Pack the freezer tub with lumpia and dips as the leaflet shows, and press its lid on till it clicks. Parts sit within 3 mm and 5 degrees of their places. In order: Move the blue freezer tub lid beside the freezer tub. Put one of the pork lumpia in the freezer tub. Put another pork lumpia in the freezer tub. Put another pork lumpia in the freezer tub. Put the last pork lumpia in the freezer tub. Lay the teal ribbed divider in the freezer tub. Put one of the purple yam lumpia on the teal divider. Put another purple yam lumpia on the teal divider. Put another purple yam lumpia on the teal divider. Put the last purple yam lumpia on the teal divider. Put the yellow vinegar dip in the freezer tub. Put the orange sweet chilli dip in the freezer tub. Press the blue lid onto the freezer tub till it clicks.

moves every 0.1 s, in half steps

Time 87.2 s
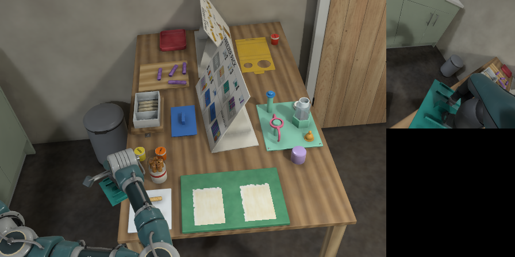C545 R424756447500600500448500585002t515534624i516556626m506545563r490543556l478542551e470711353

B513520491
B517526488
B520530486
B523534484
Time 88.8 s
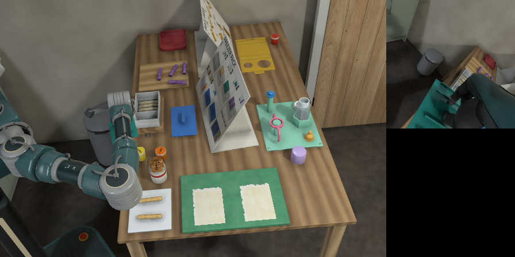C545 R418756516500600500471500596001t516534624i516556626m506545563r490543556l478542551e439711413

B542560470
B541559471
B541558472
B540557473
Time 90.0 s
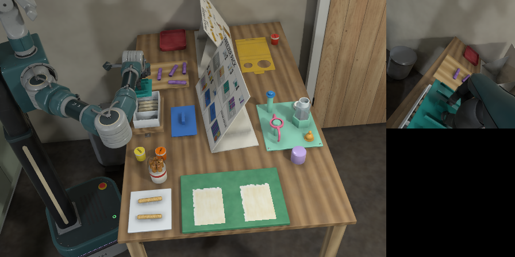C545 R429756572500600500493500600001t516534624i516556626m506545563r490543556l478542551e426711467

B516523488
B512519491
B509514493
B505508496
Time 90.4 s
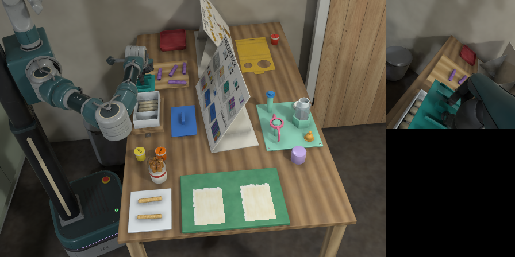C545 R431756579500600500496500600002t515534624i516556626m506545563r490543556l478542551e425711474

hold
hold
hold
hold
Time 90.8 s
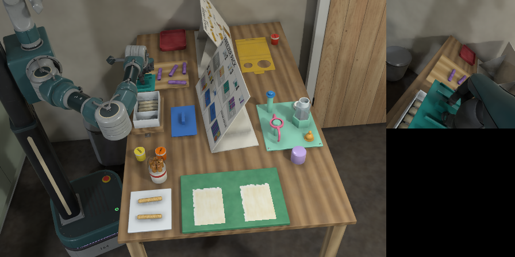C545 R431756579500600500496500600002t515534624i516556626m506545563r490543556l478542551e425711475

hold
hold
hold
R497502500
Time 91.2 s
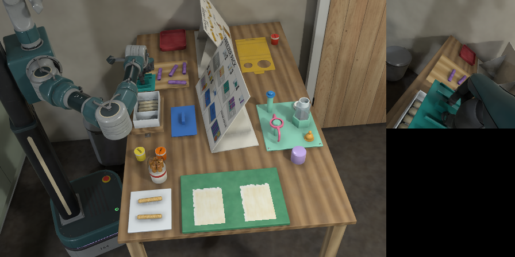C545 R431756580500600500496500600002t515534624i516556626m506545563r490543556l478542551e425711475

R496520501
R496542501
R494568499
R494582499500498500500
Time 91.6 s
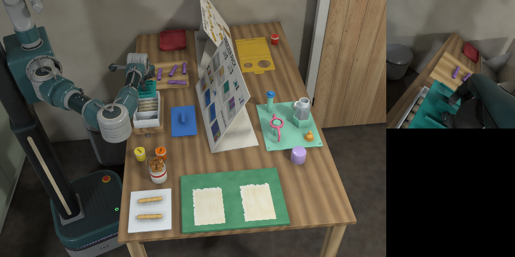C545 R430767579500600500496500600002t515534624i516556626m506545563r490543556l478542551e425714475

R494574499
R496552501
R496526501
hold
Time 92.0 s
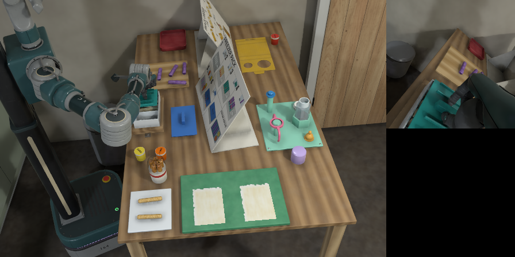C545 R430776579500600500495500600002t515534624i516556626m506545563r490543556l478542551e425718475

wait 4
R497500500
hold
R497500500
hold
hold
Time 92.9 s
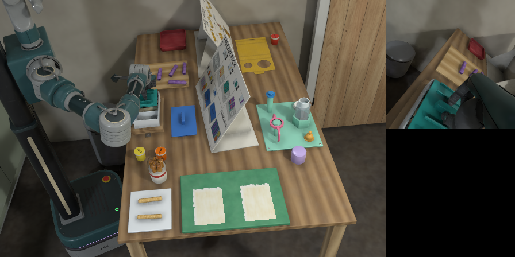C545 R430776579500600500495500600002t515534624i516556626m506545563r490543556l478542551e425718475

R498508504
R498516507
R498524504
R497526502
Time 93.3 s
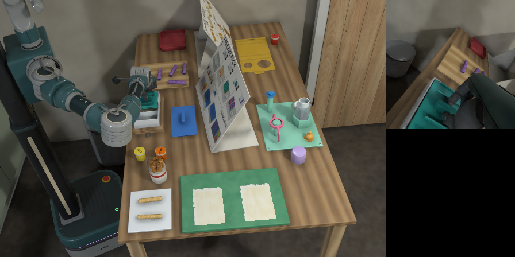C545 R430780580500600500495500600002t515534624i516556626m506545563r490543556l478542551e425720475

R497526500e499506498
R498526501e501502502
R498524501
R497522502t501510497i502490496
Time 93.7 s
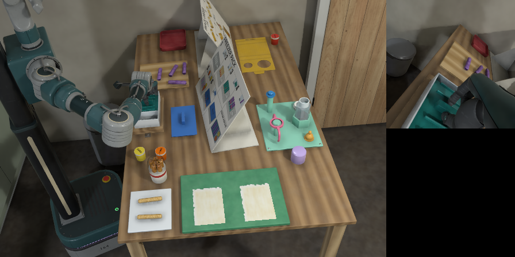C545 R430786580500600500495500600002t515534624i516556626m506545563r490543556l478542551e426721476

R496514501t500503499i500497499
Rt500499500i500501500
Rt500499500i500501500
Rt500498500i500502500
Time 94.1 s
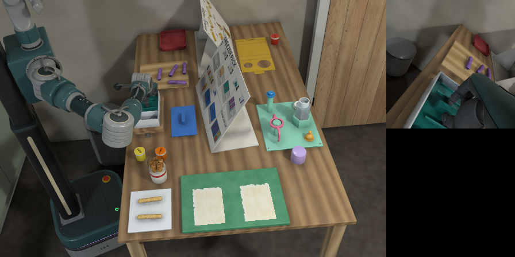C545 R430787580500600500495500600004t515532624i516558626m506545563r490543556l478542551e426722476

Rt500498500i499502500
Rt500495500i499506500m500500502r500499501l500499501
Rt500496500i499506500m500501504r500499502l500498504
R498500501t500498500m500499505r500498506l500499503
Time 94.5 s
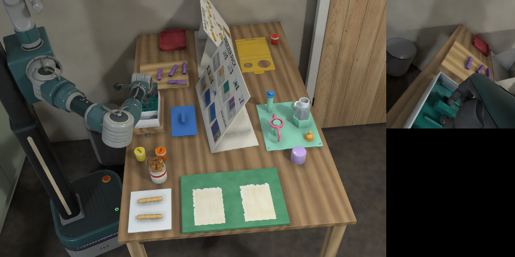C545 R430787580500600500495500600011t515528624i515563626m506546566r490542557l478540553e426722476

Rt500501500m500498507r500499504l501498504
Rr500497504l501499504
Rr500498503l501499504
Rm500500502r500499503
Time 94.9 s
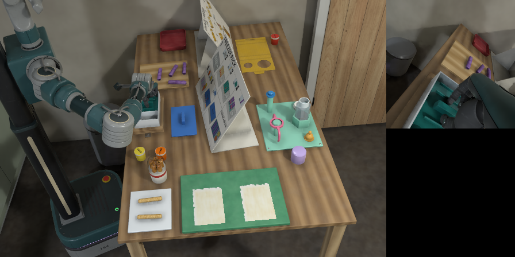C545 R430787580500600500495500600010t515529624i515564626m507543572r490539563l479539558e426722476

R497498502m500500502r500500502
Rm500500502l500500501
Rr500501502
R497498500
R497494500
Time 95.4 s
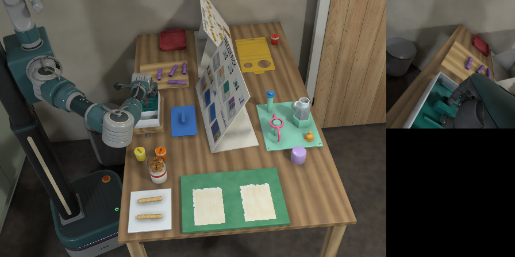C545 R430787580500600500495500600010t515529624i515564626m507543574r490540566l478539559e426722476

R497478500
R500458503500502500500m500500501
R508442517500504500500
R520442535500504500500t500498500i500502499
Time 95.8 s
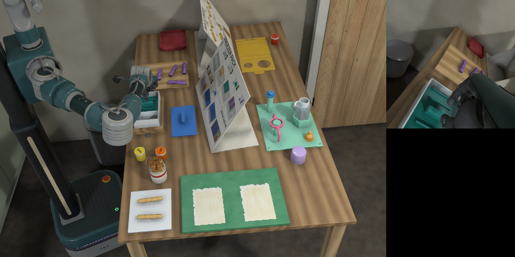C545 R432778582500600500497500600010t515529624i515564626m507543574r490540566l478539559e426719476

R538462559500508500500t500496500i500504499
R553486578500512500500t500496500
R559498586500512500500i500503500e543502578
R559500586500512500500e538500582
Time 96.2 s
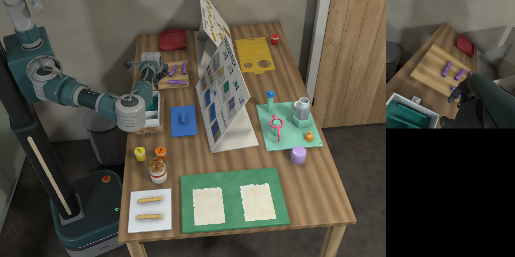C545 R444775598499600500505500600015t515525624i515568625m507543575r490540566l478539559e435719491

R558506584502512499500e533500581
R557516583500510497500e527510583
R556530578500508497500e521518582
R551540572502506499500
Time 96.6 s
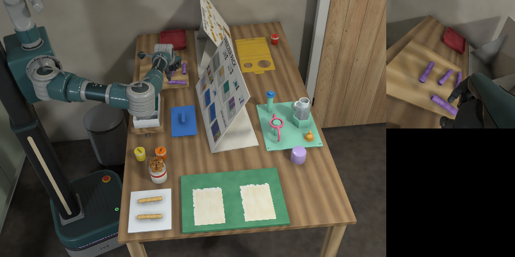C545 R455778613499600500511501599016t515525624i515568625m507543575r490540566l478539559e441720509

R537540555
R524534537
R511520517
hold
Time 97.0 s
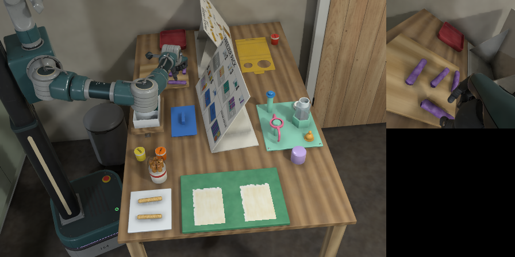C545 R461785622500600500512500599016t515525624i515568625m507543575r490540566l478539559e442724518

hold
hold
R497518502
R496538505t500503500i500499500
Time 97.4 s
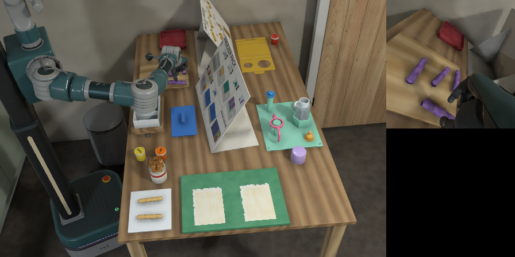C545 R461788622500600500512500599016t515525624i515568625m507543575r490540566l478539559e442725518

R495546504500498500500t500505500i500493500
R495540504i500491500
R497524502t500504500i500496500
Rt500503500i500496500
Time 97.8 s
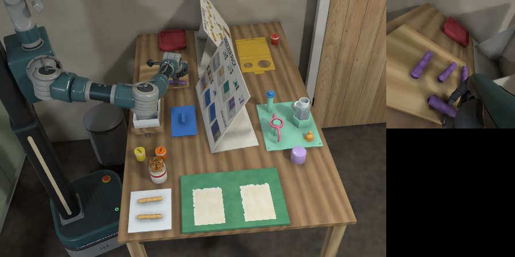C545 R461795622500600500511500599008t515530624i515562625m507543574r490540566l478539559e441730520

R498498501499500498500t501500500i500499500
Rt501504499i501494499m500500498r500500499l500500499
Rt500506498i501493498m500500497r500500497l501500497
Rt500507498i501493498m500500497
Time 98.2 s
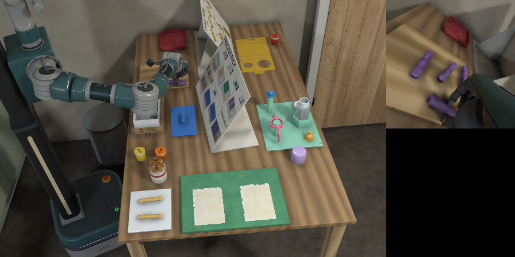C545 R461795622500600500511500599006t515531624i516560625m507544572r490540564l479539558e441730520

Rm500500497r500500497l501501497
Rm500500497r500500497l501501497
R497494500m500500497
R493474498m500500497r500500497l500500498
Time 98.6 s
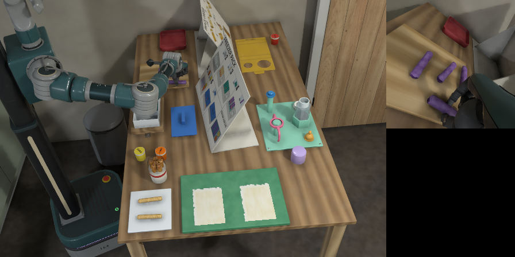C545 R461794622500600500511500599006t515531624i516560625m507544569r490540561l479540554e441729520

R489450493
R478424479504498499500m500500497r500501498l500501498e502462463
R466414463510496500500e496464440
R449434438518492501500e483482407
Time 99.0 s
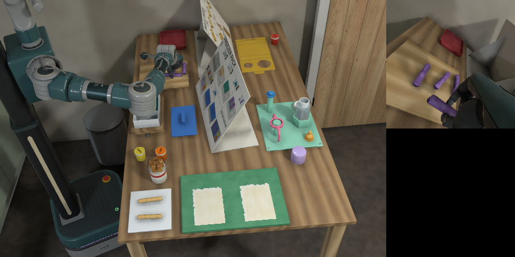C545 R457780618501600504510496599006t515531624i516560625m507544566r490541559l479541553e441723512

R433464420526488500500m500501498r499501499e466504382
R427484412530488499500e450514371
R424496409530488499500e437516374
R424504412530488499500e428514381
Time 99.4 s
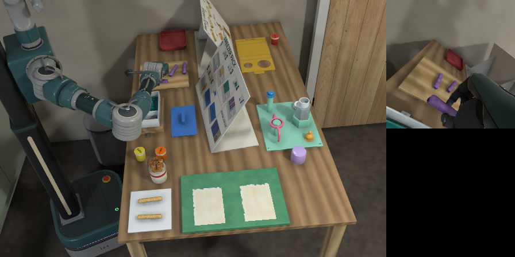C545 R442775601500597524502476597006t515531624i516560625m507545564r490542558l479541552e432724485

R428510417527488499500e424508392
R443518433520490500500
R461524457511494501500
R480518480
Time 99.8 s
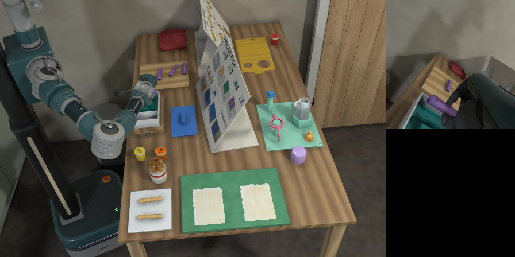C545 R430778587498592539495461592006t515531624i516560625m507545564r490542558l479541552e418725468

R492508496
hold
hold
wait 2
R496508505
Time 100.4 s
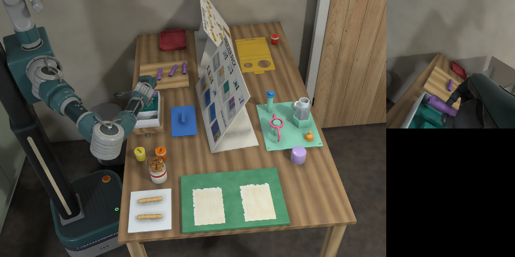C545 R430779586498592539495461592006t515531624i516560625m507545564r490542558l479541552e418726468

R497516510
R496520511
R495520509t501504499i501495498
Rt500501500i500498500
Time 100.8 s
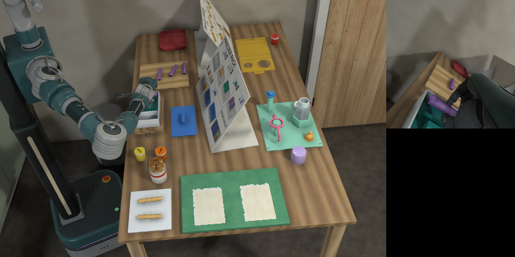C545 R429783588498592539495461592006t515531624i516560625m507545564r490542558l479541552e419728469

R497502502t500499500i500501500
Rt500499500i500502500
Rt500498500i500502500
Ri500502500
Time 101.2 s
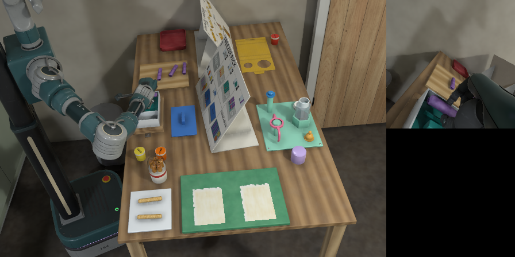C545 R429783588498592539495461592009t515529624i516562625m507545564r490542558l479541552e419728470

hold
Ri499503500m500498503r500499502l500499502
Rm500500504r500499504l501498503
Rm499500505l500499505
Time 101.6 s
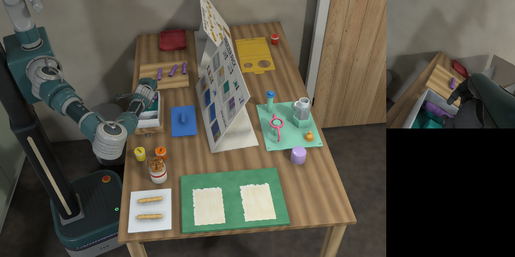C545 R429783588498592539495461592011t515528624i515565625m507544567r490541560l479540554e419728470

Ri500501500m499500504
Rr500500502l500500503
Rm500500502r500500502
Rm500500502r500500502l500500502
Rm500500502r500500502
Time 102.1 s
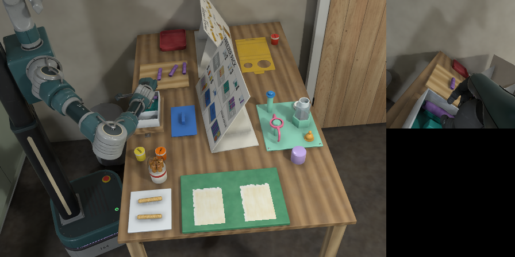C545 R429783588498592539495461592012t515528624i515566625m506544571r490541564l478539559e419728470

R496494501m500500502r500500502
R498476497500502500500m500500502l501500501
R498458494498506501500t500497500i500503500m500500502r500500501
R498460504497514502500
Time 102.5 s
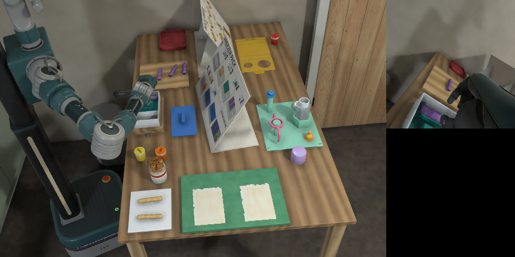C545 R430777587499592538498462592013t515527624i515567625m506543574r490540566l479539560e418726468

R498470517495524504500
R499482528492530506500
R500490533493534508500e514530525
R501496534493538508500
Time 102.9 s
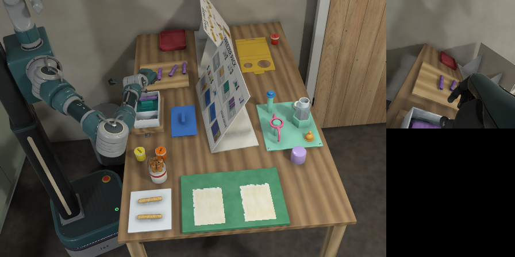C545 R431774592502594533521467592016t515525624i515569625m506543574r490540566l479539560e421727471

R501500534493538508500
R503498536495538506500
R504498538494538505500
R503498536492538506500
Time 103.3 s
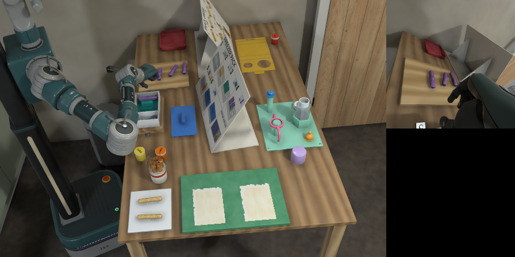C545 R432774599506596528547473584016t515525624i515569625m506543574r490540566l479539560e426737481

R503498536493536508500
R503498536493536508500
R503500536492536506500
R503500536492536506500e525518582
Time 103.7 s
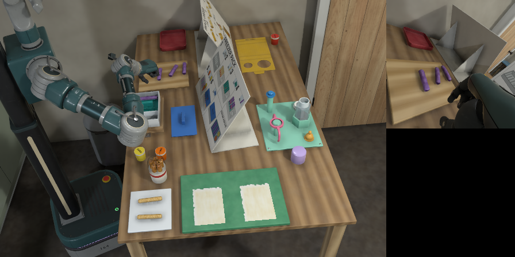C545 R433774607507597521569480569016t515525624i515569625m506543574r490540566l479539560e431744497

R503500536492536506500
R503498536492536506500
R501500534491536507500e515504587
R503500536491536507500e514496586
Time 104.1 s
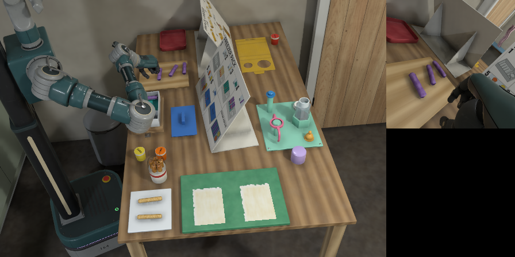C545 R434774614507599513586488549016t515525624i515569625m506543574r490540566l479539560e435746515

R502500539492536506500e508498585
R504502540492536506500
R504504540492536506500
R506508543492536506500
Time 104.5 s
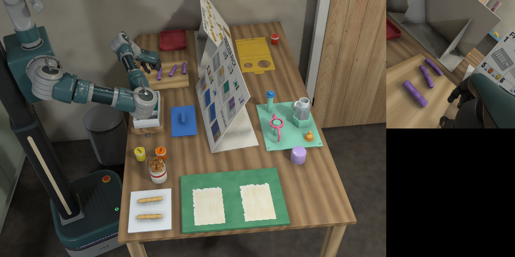C545 R436775622504600506597494524016t515525624i515569625m506543574r490540566l479539560e436747534

R505512549492536506500e490496584
R507524558492536506500e491478586
R510534568492534506500e490466589
R508538562495524504500e489468574
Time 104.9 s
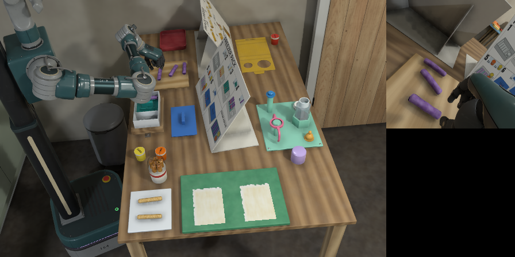C545 R438781635500600500600500499016t515525624i515569625m506543574r490540566l479539560e434743552

R505534549498512501500e488484550
R502522529e491496525
R500510510
hold
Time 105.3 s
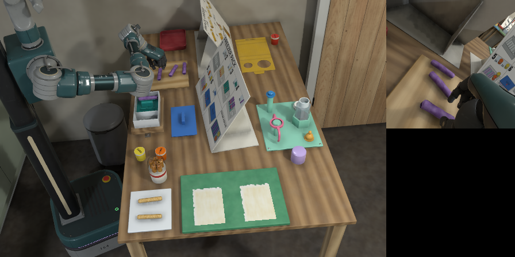C545 R439785640500600500600500496016t515525624i515569625m506543574r490540566l479539560e432741560

hold
R498518501500496500500
R500536503500494500500t500503500i500497500
R501544502500494500500t500505500i500495500
